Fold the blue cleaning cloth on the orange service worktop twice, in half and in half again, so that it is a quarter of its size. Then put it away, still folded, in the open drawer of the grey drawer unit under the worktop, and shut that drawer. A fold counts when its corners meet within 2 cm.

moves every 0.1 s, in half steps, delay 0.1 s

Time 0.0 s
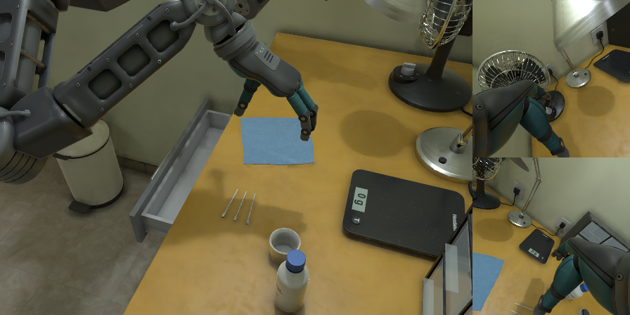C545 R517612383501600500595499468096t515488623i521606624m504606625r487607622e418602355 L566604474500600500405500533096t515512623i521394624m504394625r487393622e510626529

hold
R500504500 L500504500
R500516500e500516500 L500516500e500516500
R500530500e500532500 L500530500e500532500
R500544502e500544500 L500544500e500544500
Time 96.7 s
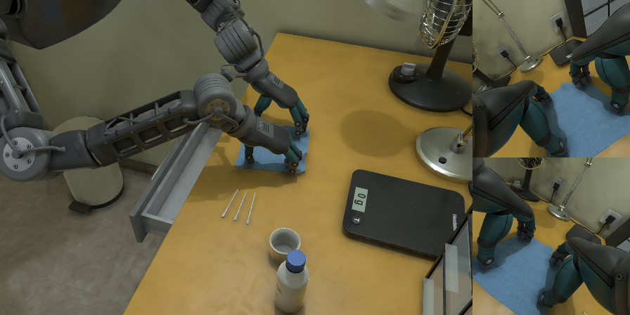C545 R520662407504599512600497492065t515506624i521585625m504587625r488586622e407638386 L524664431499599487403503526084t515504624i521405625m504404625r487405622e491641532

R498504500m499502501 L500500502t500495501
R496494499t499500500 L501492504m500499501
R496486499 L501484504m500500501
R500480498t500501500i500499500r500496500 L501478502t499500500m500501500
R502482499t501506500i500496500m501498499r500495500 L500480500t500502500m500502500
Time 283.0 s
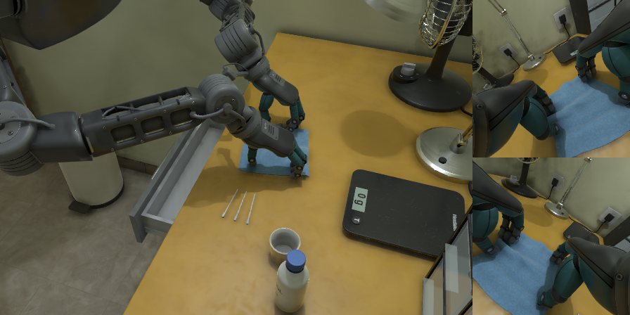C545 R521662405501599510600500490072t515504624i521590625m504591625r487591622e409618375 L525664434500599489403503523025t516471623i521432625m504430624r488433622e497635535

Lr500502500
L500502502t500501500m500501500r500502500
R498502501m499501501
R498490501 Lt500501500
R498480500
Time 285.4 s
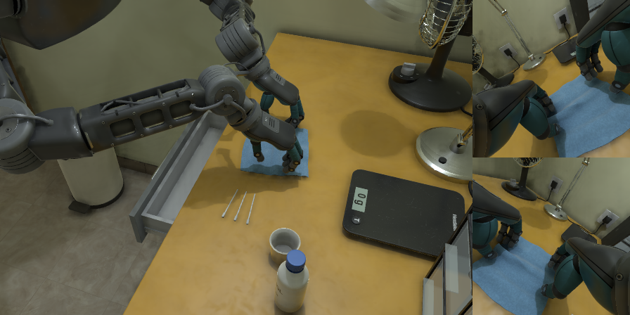C545 R521657405501599510600500490038t515520625i521573625m504573625r487574622e409616374 L525663434500599489403503523027t516474624i521432625m504432625r488437622e497635535

R498506500
R498510500
R500516502
R500520502
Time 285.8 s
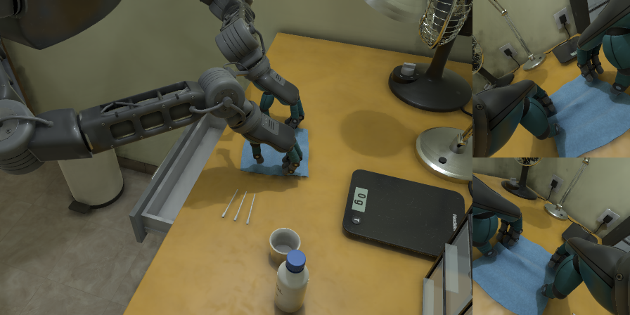C545 R521659404501599510600500490038t515520625i521573625m504573625r487574622e409617375 L525663434500599489403503523027t516474624i521432625m504432625r488437622e497635535

R500520500
R500516500
hold
hold
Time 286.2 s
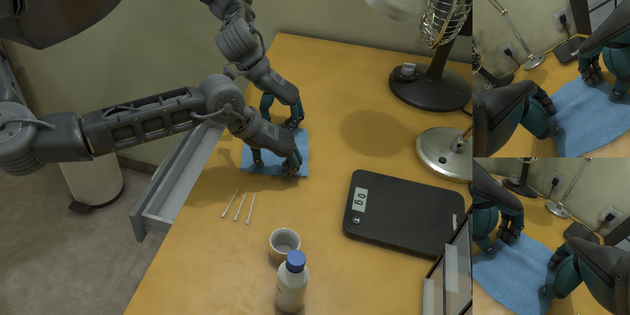C545 R521662405501599510600500490037t515520625i521573625m504573625r487574622e409618375 L525663434500599489403503523027t516474624i521432625m504432625r488437622e497635535

hold
Rt500511500i500489500m500491501r500489500 Lt500498499i500502500m500501500
Rt500512500i500488500m500489501r500488500 Lt500493499i500504500m500502500
Rt500512500i500488500m500489501r500488500 Lt500491498i500505499m500503500
Rt500505500 Lt500492498i500505499
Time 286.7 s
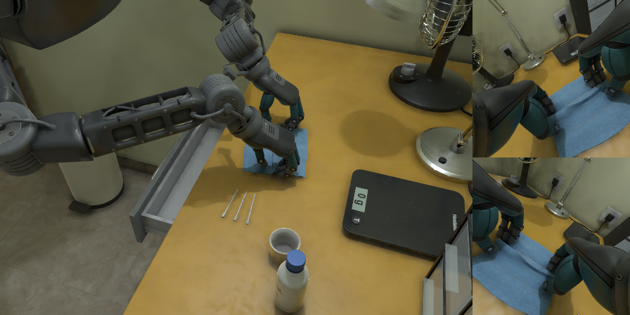C545 R521662405501599510600500490018t515530625i521563626m504563625r487564622e409618375 L525664434500599489403503523021t516470623i521434625m504433625r488437622e497635535

Rt500501499i500498499m499500500r500494500 Lt500494499m500503500r500502500
Rt500506498i500496499m500499500r500494500 Li500503500
Rt501510497i500494498m500498499 Lm500502500r500502500
Lt500498500i500503500m500502500r500502500
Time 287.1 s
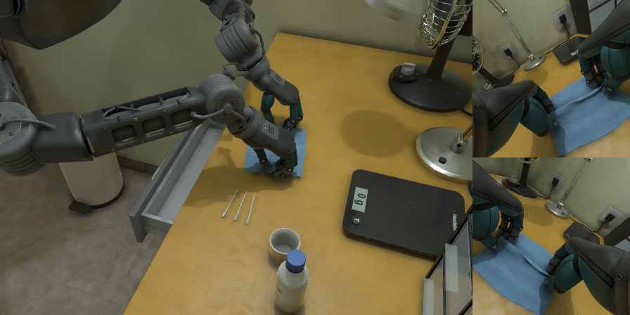C545 R521662405501599510600500490004t515538623i521556625m504558624r487555622e409618375 L525664434500599489403503523009t516463622i521439624m504437624r488439622e497635536

Ri500496499 Lt500498500m500502500r500502500
Ri500498500 Lt500497499i500502499m500502500r500503500
Rt500501500i500499500r500499500 Li500502499m500502500
Rt500499500m500501501 Li500502500m500502500
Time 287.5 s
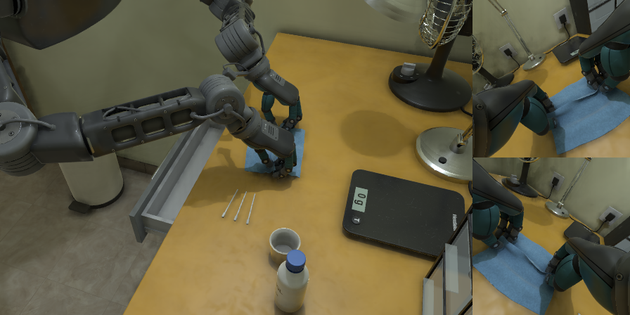C545 R521662405501599510600500490000t516541622i521555624m504557624r487554622e409618375 L525664434500599489403503523004t516460622i521442623m504439624r488442622e497635536

Rt500498501i499500500r500499500 Lt500499500
Rt499498501i500501500 Lr500501500
Rt499497501 Lt500499500i500501500m500501500
Rr500499500 Lt500498500r500502500
Li500502500m500501500
hold
Rt500502499i500499500 Lt500498499m500501500r500501500
R498504500500500498500t501506498i500497499m500499500 Lt500497499i500502499m500502500r500501500
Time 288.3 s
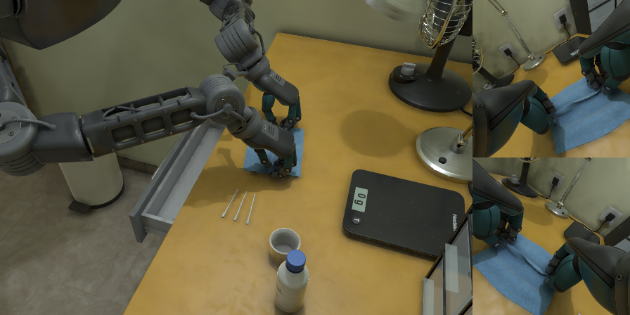C545 R521662405501599510600500490005t515537624i521556624m504557624r487553622e409618375 L525664434500599489403503523001t516459622i521444624m504442624r488445622e497635536

Rt501508498i500496499 L500502500
R498504500500500498500
Rm500500501
Rt500505498i499496499
Rm500499501
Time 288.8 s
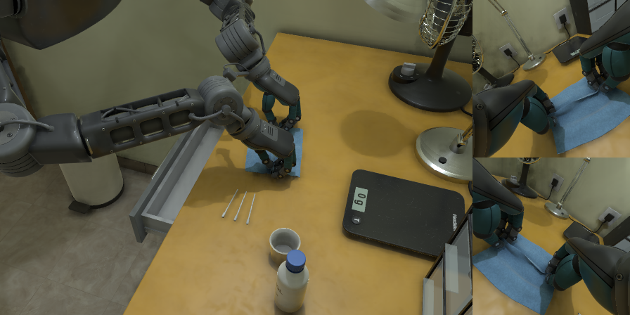C545 R521662404502599510600499490000t515541623i521554625m504555623r487552622e408619375 L525664434500599489403503523000t516459622i521444624m504443624r488445622e497635535

Rr500499500
Rt501506498
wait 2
R498502501 L498500500
R498500501 L498498500
R498494500 L498492500
R500486500e501488496 L500486502r500501500
R502478500i500495498 L500478500i500503499
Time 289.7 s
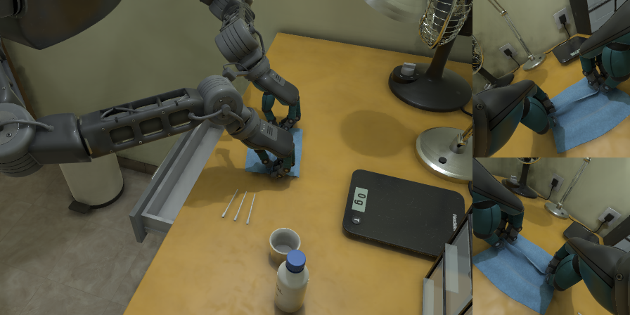C545 R521662404502599510600499490000t515541623i521554625m504554624r487551622e408619375 L525663434500599489403503523000t516459622i521444624m504443624r488445622e497635535

R502472500 L502474500
R500476502 L500476500
R500482500 L500482500e507488497
R500490500
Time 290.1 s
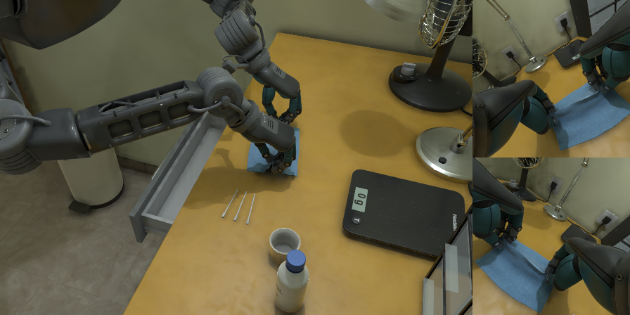C545 R521657405502599510600499490000t515541623i521554625m504555624r487551622e409616374 L525658434500599489403503523000t516459622i521444624m504443624r488446622e498633535

hold
hold
hold
R500494500 L500492500
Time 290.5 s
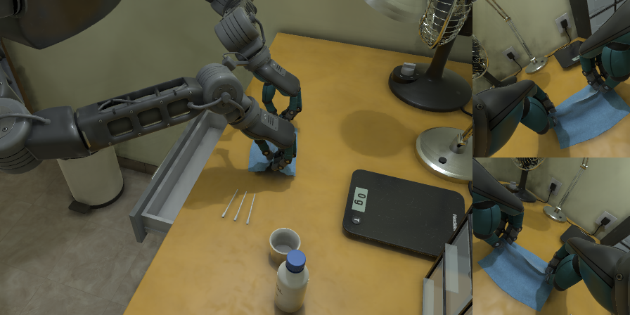C545 R521656405502599510600499490000t515541623i521554625m504555624r487551622e409616374 L525657434500599489403503523000t516459622i521444624m504443624r488446622e498632535

R500486500500502500500 L500484500
R500472500 L500472500500502500500
R498464500500504500500 L500464500500504500500
R493458503500506502500 L498458500500506502500
